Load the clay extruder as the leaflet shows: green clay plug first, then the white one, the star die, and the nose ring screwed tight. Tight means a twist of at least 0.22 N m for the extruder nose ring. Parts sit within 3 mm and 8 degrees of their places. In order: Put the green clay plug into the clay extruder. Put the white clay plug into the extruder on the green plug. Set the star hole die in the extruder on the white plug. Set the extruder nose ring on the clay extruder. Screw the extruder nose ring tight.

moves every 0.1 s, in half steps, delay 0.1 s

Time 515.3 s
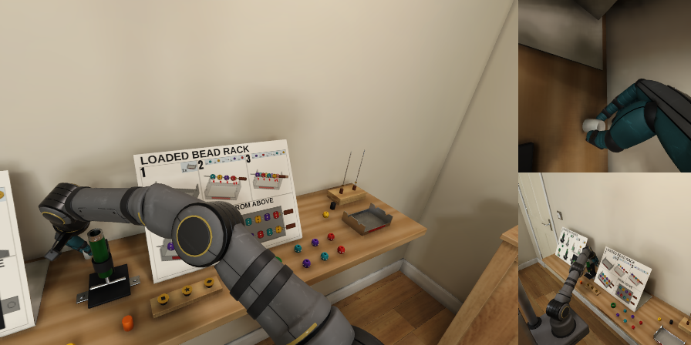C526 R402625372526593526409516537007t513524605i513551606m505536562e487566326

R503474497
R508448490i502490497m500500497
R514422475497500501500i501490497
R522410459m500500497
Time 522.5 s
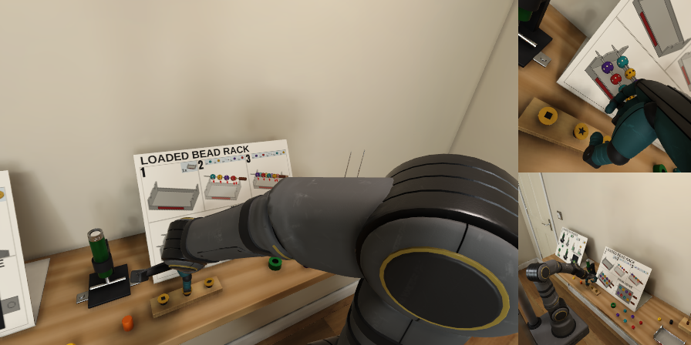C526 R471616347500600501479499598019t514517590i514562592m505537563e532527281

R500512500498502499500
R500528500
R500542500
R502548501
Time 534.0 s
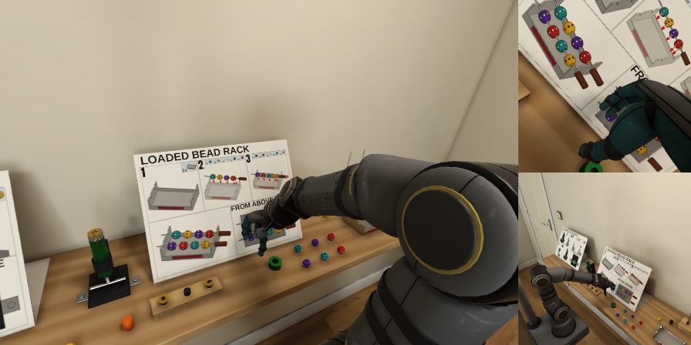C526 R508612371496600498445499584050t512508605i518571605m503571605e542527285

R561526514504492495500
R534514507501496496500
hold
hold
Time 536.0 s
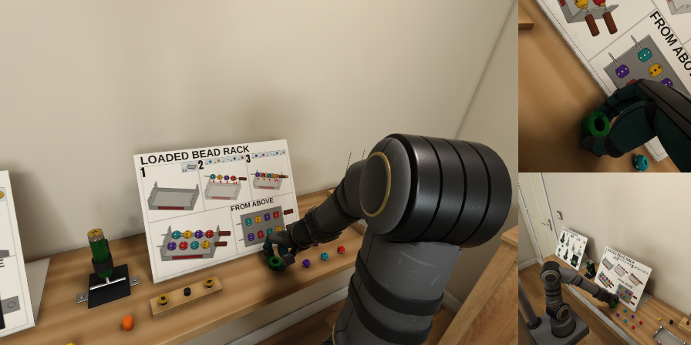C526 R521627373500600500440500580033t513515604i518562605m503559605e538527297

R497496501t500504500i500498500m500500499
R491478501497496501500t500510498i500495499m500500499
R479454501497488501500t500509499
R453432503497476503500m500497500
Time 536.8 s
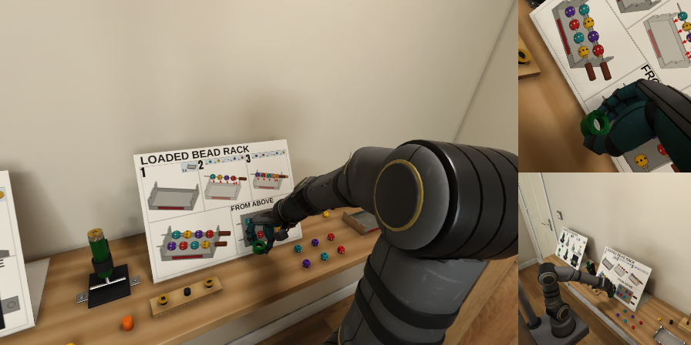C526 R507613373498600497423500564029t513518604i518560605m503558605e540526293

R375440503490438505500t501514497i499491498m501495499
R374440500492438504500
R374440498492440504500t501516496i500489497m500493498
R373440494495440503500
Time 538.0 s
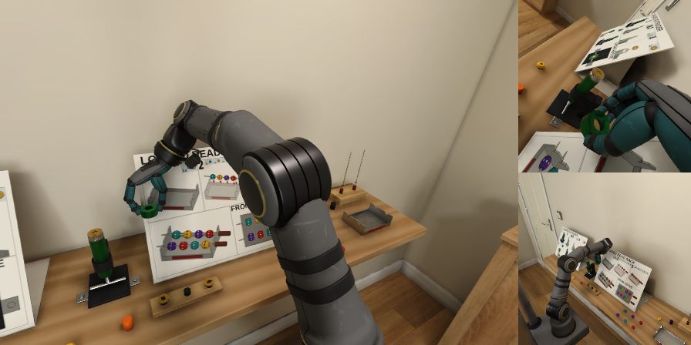C526 R444586366504600493406501465027t513518604i518560605m503557605e511536315

R381484446510440508500
R400488452508450507500
R424492462506462506500
R457496477503476505500
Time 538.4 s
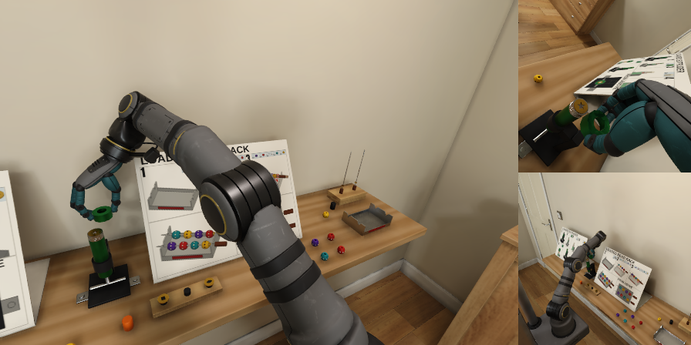C526 R425583357502600499423501437027t513518604i518560605m503557605e498548322

Rt500514497i499491498m501495499
R496498499t500511498i499493499m501496499
hold
hold
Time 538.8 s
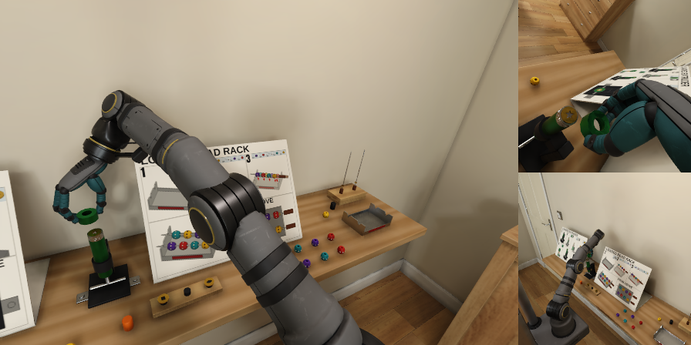C526 R421583355501600500428500431028t513518604i517560605m503558605e494554324

hold
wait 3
R504498501
hold
hold
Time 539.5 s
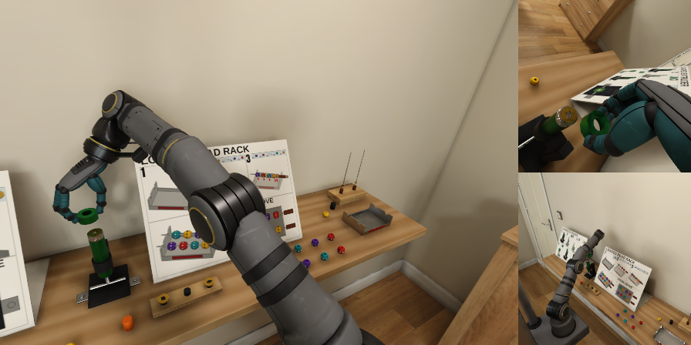C526 R421583355501600500428500431028t513518604i517560605m503558605e494554324

hold
hold
R509500492
R518502483
R525504475
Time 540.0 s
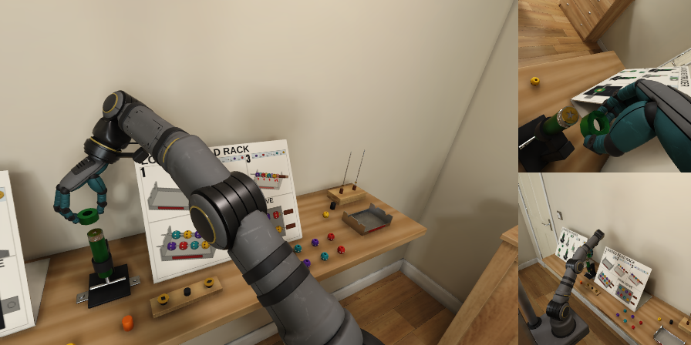C526 R422583355501600500428500431028t513518604i517560605m503558605e494554324

R528506471
R525510477t500514497i500492498
R518512485
R511514493i500491498m500495498
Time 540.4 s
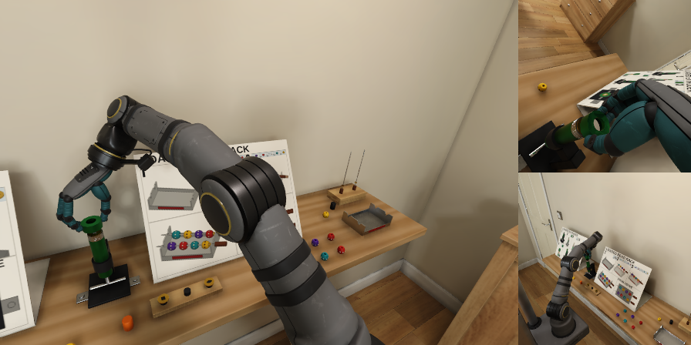C526 R426584350500600500428500431028t512518604i517560605m503558605e499545318

R505514497t501514497
R502516501
R500514500
R500510500
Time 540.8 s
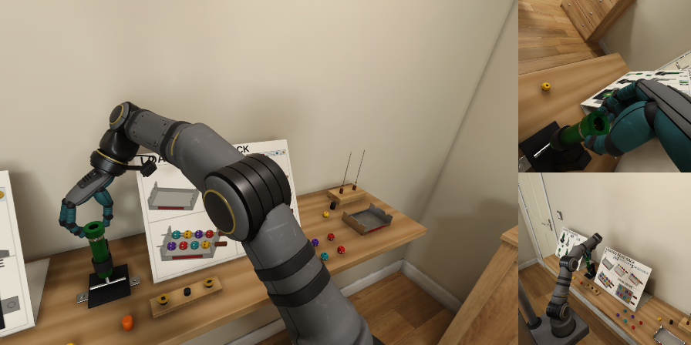C526 R427587350500600500428500431028t512518604i518560605m503557605e500543317

hold
hold
hold
R502500501502524501500t502513497i500493498m501496499
R502500501502554501500t502512498
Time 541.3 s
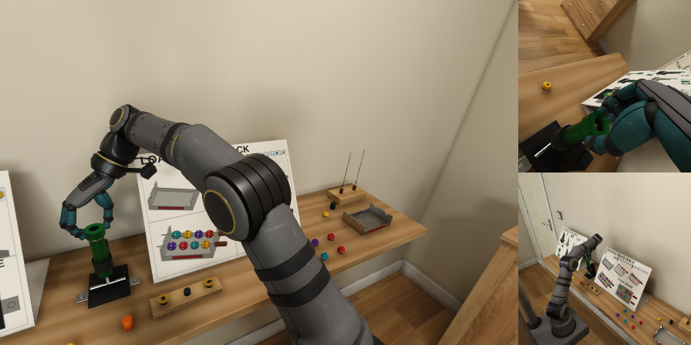C526 R427588350500600500428500431028t512518604i518559605m503557605e500543317

R504500501502594501500i499494499
R504500501499624502500t502513497i499493499m500496499
R504500501499638502500t502515497
R506500502499640502500t503514497
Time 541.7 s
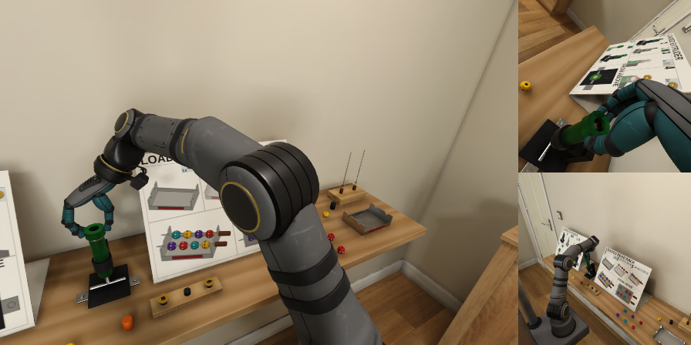C526 R427588350501600500405501468028t512517605i518559605m504557605e508535308

R504500501501634503500
R504500501501628503500t503511498
R502500501501626503500e494498449
R502500501501630503500
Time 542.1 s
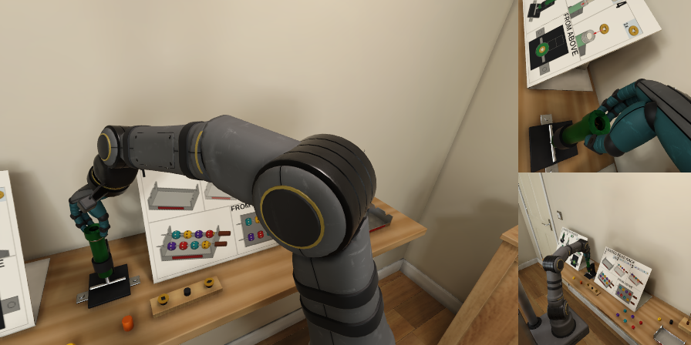C526 R427588350501600500410501544028t512519604i518560605m503558605e516530297

R500500500502636501500t502510498
R502500501502644501500
R502498501503652499500
R502498501504656499500
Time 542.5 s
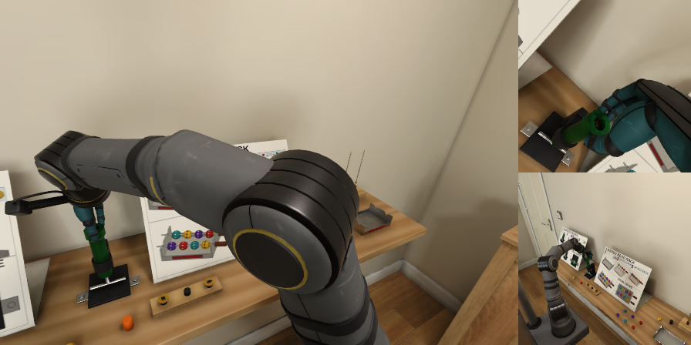C526 R427588350500600498465501594028t513518604i518560605m503558605e508532290

R501500498503652499500
R501500498503630499500
R501502498501598498500t502509499i500495499m500497499
R500502500501540498500t501503500i500498500m500499500
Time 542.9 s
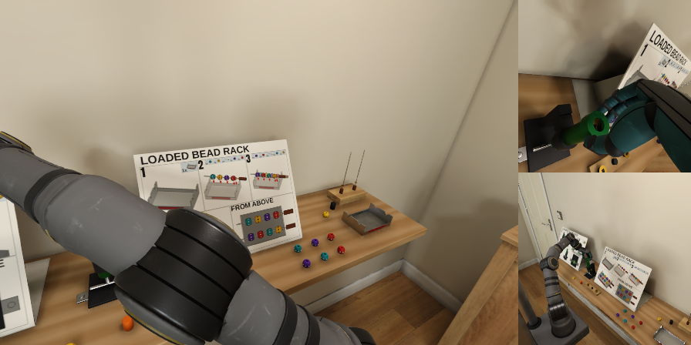C526 R427588350499600500548500588028t512518604i518559605m503558605e487548290

R497502501500484500500t501499500i500501500m500501500
R497500501500430500500t501499500i500501500m500501500
R499500502500394500500t501498500i500502500m500502500
R500500500501372498500t500497500i500502500m500502500
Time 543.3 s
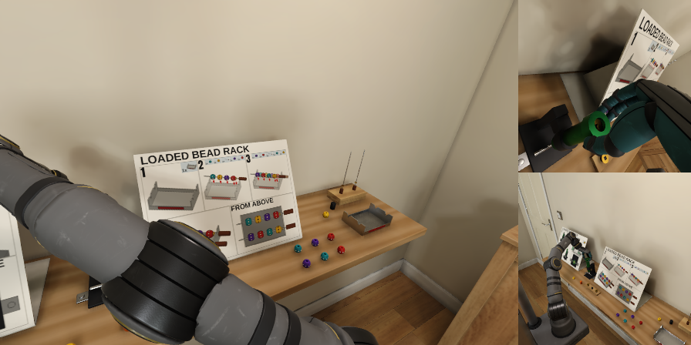C526 R427588350500600500553500585032t512516605i518561606m503560606e485550291

R503500499501362498500t500496500i500504500m500504500
R501502498500360500500t500498500
R501500498500360500500m500503500
R502500501502362501500
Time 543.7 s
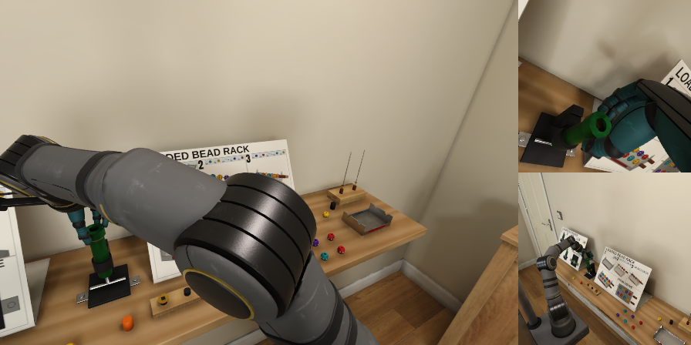C526 R427589350501600500481501598038t513513605i518565606m503563606e504535288

R503498503501366503500t500501500
R503496503501368503500
R503494505501368503500e515502558
R501494504501366503500
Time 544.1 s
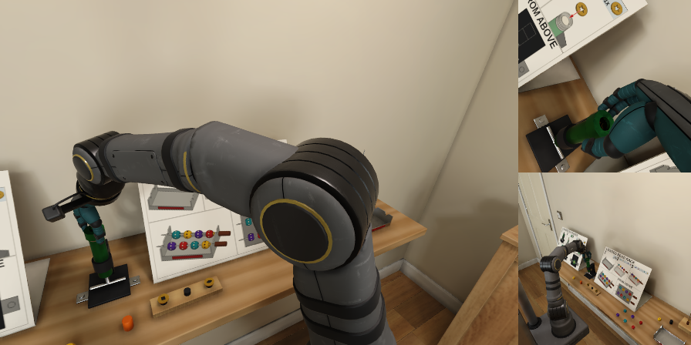C526 R427590349502600500417502556039t513513605i518565606m503565606e515530296

R501496504499364502500
R501496504497360503500
R501498503497360503500
R503498503497358503500
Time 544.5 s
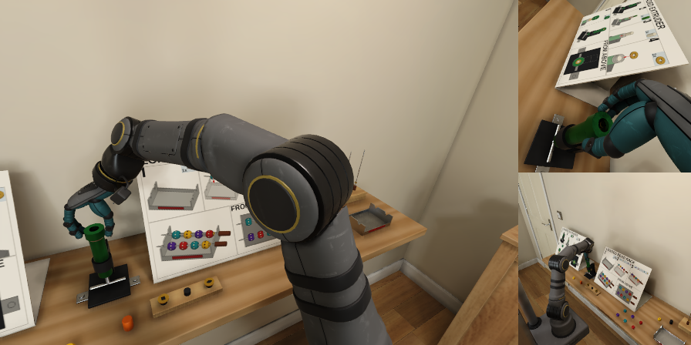C526 R427589349502600501402502483039t513514605i518565606m503565606e512533307

R503500503497360501500t500502500i500498500m500497500
R503500505497378501500t500505500i500494500m500494500
R504502506498402499500t500501500
R505500504498436499500t500502500i500499500m500499500
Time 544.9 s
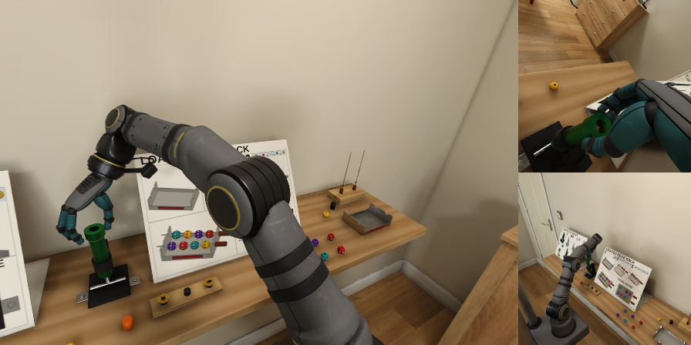C526 R427589349500600501443501418035t513514605i518563606m503562606e499548322

Rt500506499i500498499m500500499
R506500502t500511498i499495499m500498499
Rt500512498i499494499
Rt500510498
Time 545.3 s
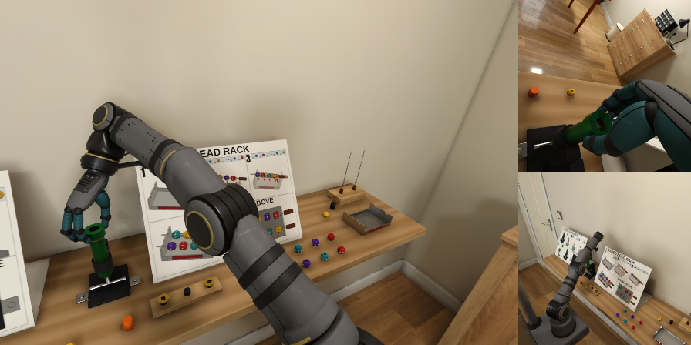C526 R427589350500600501467501405030t513517604i518560605m503560605e492560327

Rt501512498i500492499m501495499
R502500501500508500500i500492498
R502498501500528500500
R502498501500558500500t500510498i500494499m500497499
R502498501500592500500
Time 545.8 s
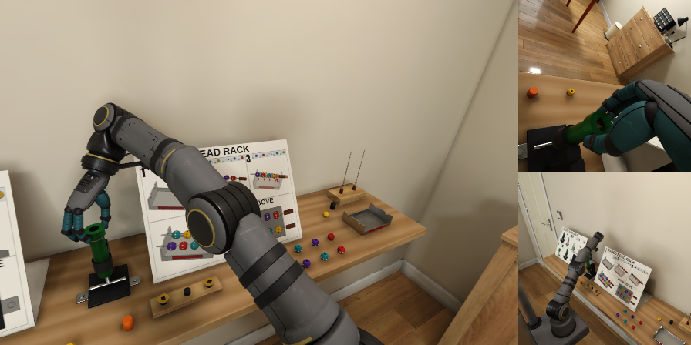C526 R427589349500600500463500407029t513518605i518559605m504558605e493557327

R502498501499618502500t501510498
R502500501499634502500
R502500501499638502500
R502500501499640502500t502513497i499494498
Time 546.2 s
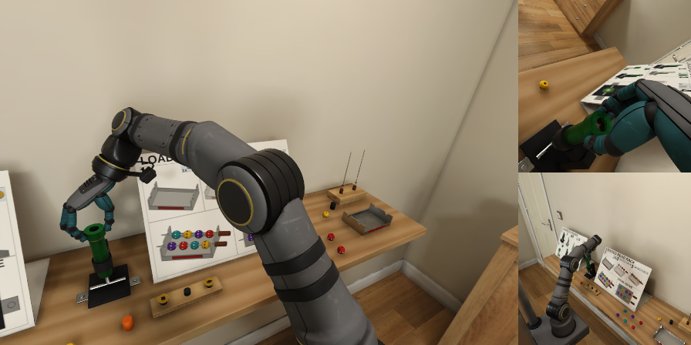C526 R427589349500600500417500444029t512517604i518559605m503559605e506539316

R502500501501638503500t503514497i499493498m500496499
R502498501501632503500i499492498e535470425
R500498500501626503500i500491498
R500500500499622502500m500494498
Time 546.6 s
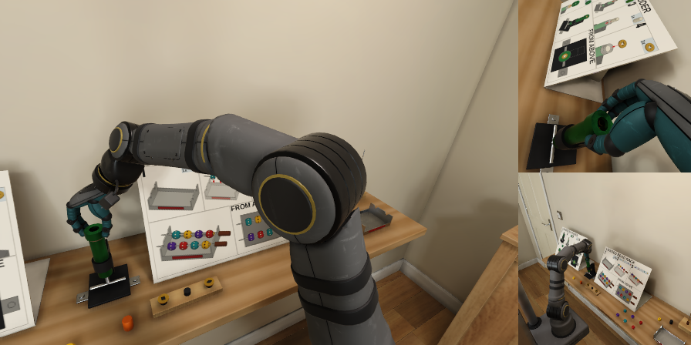C526 R427589349501600500402501520028t512519604i518560605m503559605e516530302

R499500502500620500500e475504456
R499498502502624501500
R499498502503632499500
R499498502504638499500
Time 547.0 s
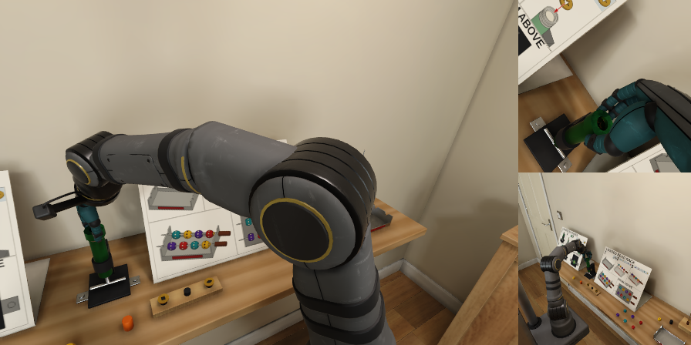C526 R427589350500600498438501579028t513519604i518560605m503559605e513530294

R499498504504642499500
R499498502503642499500
R499498502503640499500
R501498503501624498500
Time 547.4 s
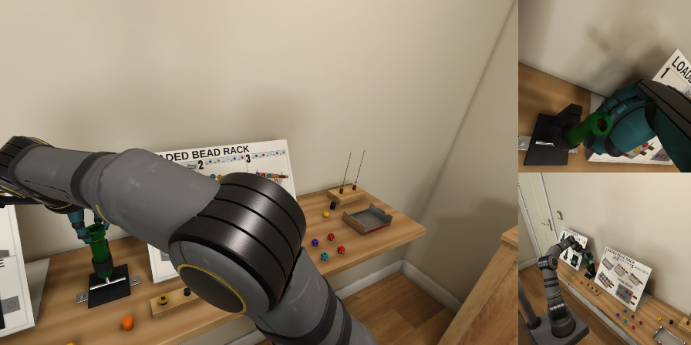C526 R427589350499600499513501599028t513518604i518559605m503558605e497539289

R502500501501600498500t503513497i499493498m501496499
R502500501501550498500t502506499i500497499m500498499
R502500501501498498500t501500500i500501500m500500499
R500498500501442498500t501499500m500501500
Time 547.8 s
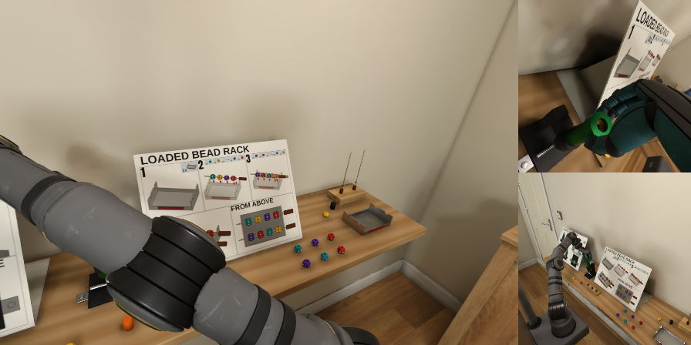C526 R427589350499600501567500574029t511518604i518559605m503559605e483554296

R500498500501400498500t501498500i500502500m500502500
R501500498501374498500t500498500i500502500m500502500
R503500497501362498500t500497500i500504500m500503500
R501502496501358498500t500497500m500503500
